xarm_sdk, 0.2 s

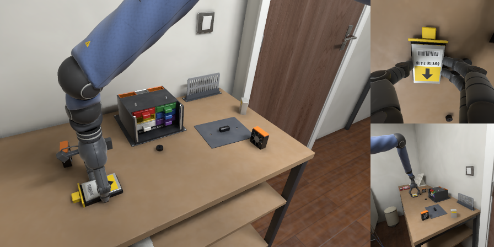R 738 212 822, 4 0 -100, 100 -3 4, 63, tips 0 -54 175, 15 31 176, -15 31 176. Base. Camera 187 274 1388, 70 -44 -56, -51 -86 4
arm.set_servo_cartesian([737.7, 212.5, 821.5, 177.7, 0.0, 88.2])
arm.set_gripper_position(351)
arm.move_thumb(0.0, -54.0, 174.7)
arm.move_index(15.2, 31.5, 176.2)
arm.move_middle(-15.2, 31.5, 175.9)
base.move(0.0, 0.0, 0.0)

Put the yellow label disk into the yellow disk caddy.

arm.set_servo_cartesian([735.9, 211.9, 805.1, 177.6, -0.1, 88.1])
arm.set_gripper_position(269)
arm.move_thumb(0.0, -23.1, 169.5)
arm.move_index(15.2, 10.9, 170.6)
arm.move_middle(-15.2, 10.8, 170.4)
